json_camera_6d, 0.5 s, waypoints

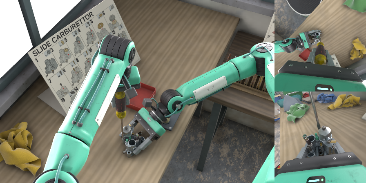R -26 179 1206, -72 70 2, -58 -61 54, 75. L -50 30 1023, 0 63 78, -98 17 -14, 31. Base. Camera 1053, -1 -65 -76
{"right": {"position": [-0.026, 0.179, 1.206], "rotation": [-0.392, -0.376, -0.840, -0.576, -0.611, 0.542], "gripper": 0.075}, "left": {"position": [-0.050, 0.030, 1.023], "rotation": [0.216, 0.759, -0.615, -0.976, 0.167, -0.137], "gripper": 0.031}, "base": [0.000, 0.000, 0.000]}

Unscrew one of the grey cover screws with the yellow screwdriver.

{"right": {"position": [-0.026, 0.179, 1.206], "rotation": [-0.389, -0.372, -0.842, -0.576, -0.615, 0.538], "gripper": 0.065}, "left": {"position": [-0.049, 0.031, 1.026], "rotation": [0.217, 0.759, -0.614, -0.976, 0.168, -0.138], "gripper": 0.000}, "base": [0.000, 0.000, 0.000]}
